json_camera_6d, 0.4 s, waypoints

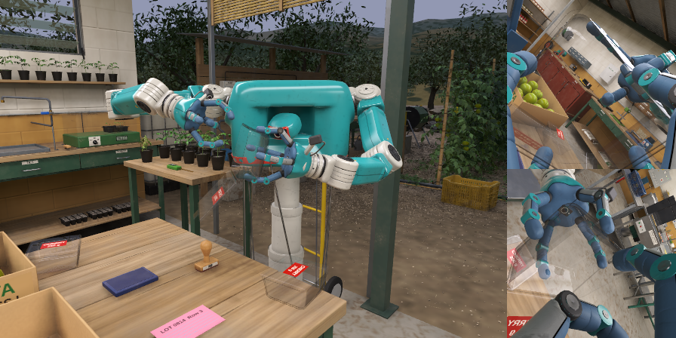R -67 -91 814, 85 41 -32, -33 -3 -94, 60, tips 0 23 88, 31 0 123, 0 96 108, -31 0 123. L 5 -39 801, -95 -22 -22, 25 -96 -15, 95, tips 0 49 124, 61 0 124, 0 -59 124, -57 0 123. Camera 451, 0 -98 -21
{"right": {"position": [-0.067, -0.091, 0.814], "rotation": [0.397, -0.911, -0.114, -0.335, -0.027, -0.942], "gripper": 0.060, "thumb": [0.000, 0.023, 0.088], "index": [0.031, 0.000, 0.123], "middle": [0.000, 0.096, 0.108], "ring": [-0.031, 0.000, 0.123]}, "left": {"position": [0.005, -0.039, 0.801], "rotation": [0.181, 0.199, -0.963, 0.252, -0.956, -0.150], "gripper": 0.095, "thumb": [0.000, 0.049, 0.124], "index": [0.061, 0.000, 0.124], "middle": [0.000, -0.059, 0.124], "ring": [-0.057, 0.000, 0.123]}}

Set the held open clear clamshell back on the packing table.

{"right": {"position": [-0.031, -0.095, 0.812], "rotation": [0.354, -0.926, -0.132, -0.293, 0.024, -0.956], "gripper": 0.060, "thumb": [0.000, 0.023, 0.088], "index": [0.031, 0.000, 0.123], "middle": [0.000, 0.097, 0.107], "ring": [-0.032, 0.000, 0.123]}, "left": {"position": [0.005, -0.039, 0.801], "rotation": [0.181, 0.199, -0.963, 0.252, -0.956, -0.150], "gripper": 0.081, "thumb": [0.000, 0.016, 0.115], "index": [0.000, 0.002, 0.109], "middle": [-0.001, 0.001, 0.108], "ring": [0.002, 0.002, 0.105]}}
